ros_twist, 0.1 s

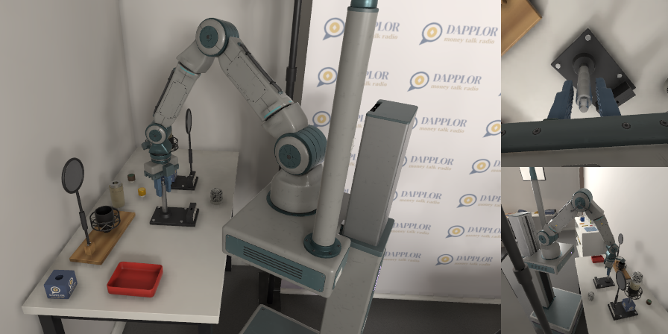R 529 41 113, 0 0 -100, -14 -99 0, 29. Base. Camera -245 837 786, 42 -78 -47, -87 -50 4

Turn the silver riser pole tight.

twist: {linear: {x: 0.000, y: -0.001, z: 0.000}, angular: {x: 0.07, y: 0.03, z: 0.07}}
gripper: {position: 0.009}
cmd_vel: {linear: {x: 0.000, y: 0.000}, angular: {z: 0.00}}
